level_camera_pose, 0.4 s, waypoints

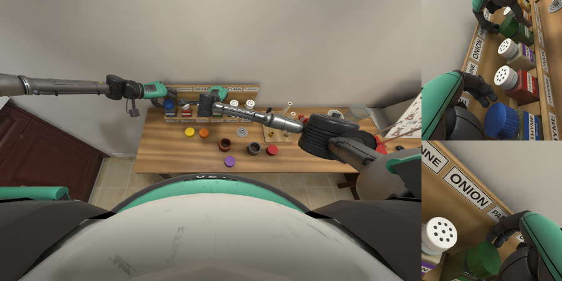R 31 514 449, 23 95 22, 15 -26 95, 53, tips 15 13 124, 24 81 125, 7 81 125, -10 41 65, -22 40 58. L -201 511 450, 11 95 28, -89 22 -39, 53, tips 15 -12 124, 24 -81 125, 7 -81 125, -10 -41 64, -22 -40 58. Base. Head 0 63. Camera 1434, 0 90 44, 100 0 0
R508628362523595522515474595053t500500500i500500500m500500500r500500500l500500500 L450628363511595528411522461053t500500500i500500500m500500500r500500500l500500500 B500500500 E500500

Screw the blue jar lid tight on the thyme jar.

R508629362500596529438478575053r500499501l501499501 L451628362488594531471527408053r500501501l501501502
